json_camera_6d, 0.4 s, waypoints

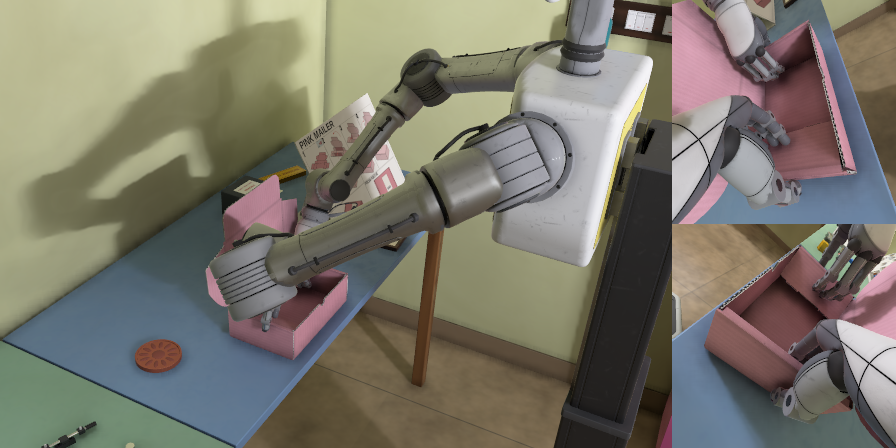R -68 135 1793, -2 80 60, -46 52 -72, 3, tips 17 41 132, 23 60 133, 6 60 132, -11 60 130. L -141 200 1580, -14 93 33, -7 33 -94, 53, tips 14 -22 134, 24 -86 135, 7 -96 135, -11 -96 131. Base. Camera 1051, 3 -86 -51
{"right": {"position": [-0.068, 0.135, 1.793], "rotation": [0.889, 0.291, -0.353, -0.457, 0.524, -0.719], "gripper": 0.003, "thumb": [0.017, 0.041, 0.132], "index": [0.023, 0.060, 0.133], "middle": [0.006, 0.060, 0.132], "ring": [-0.011, 0.060, 0.130]}, "left": {"position": [-0.141, 0.200, 1.580], "rotation": [0.988, 0.151, -0.019, -0.068, 0.326, -0.943], "gripper": 0.053, "thumb": [0.014, -0.022, 0.134], "index": [0.024, -0.086, 0.135], "middle": [0.007, -0.096, 0.135], "ring": [-0.011, -0.096, 0.131]}, "base": [0.000, 0.000, 0.000]}

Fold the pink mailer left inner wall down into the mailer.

{"right": {"position": [-0.067, 0.145, 1.800], "rotation": [0.889, 0.288, -0.356, -0.457, 0.526, -0.717], "gripper": 0.000, "thumb": [0.020, 0.071, 0.117], "index": [0.022, 0.046, 0.127], "middle": [0.006, 0.055, 0.130], "ring": [-0.011, 0.058, 0.129]}, "left": {"position": [-0.154, 0.202, 1.587], "rotation": [0.952, 0.255, -0.171, -0.252, 0.332, -0.909], "gripper": 0.059, "thumb": [0.012, -0.012, 0.134], "index": [0.025, -0.089, 0.136], "middle": [0.006, -0.086, 0.136], "ring": [-0.011, -0.088, 0.131]}, "base": [0.000, 0.000, 0.000]}
